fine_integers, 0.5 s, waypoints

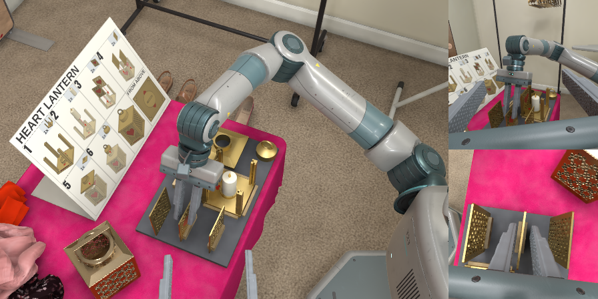R 636 -116 91, 15 34 -93, 92 -40 0, 24. L 576 84 316, 1 -100 -7, -99 -2 10, 128. Base. Camera 556 413 1150, -1 -56 -83, -100 1 1
63637,-11597,9135,-24180,-15914,-4653,2363,57560,8403,31590,13172,-11763,11088,12800,0,0,0

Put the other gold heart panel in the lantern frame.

63637,-11597,9735,-24252,-15785,-4712,0,57593,8361,31514,13170,-11770,11095,12800,24,-1,-1
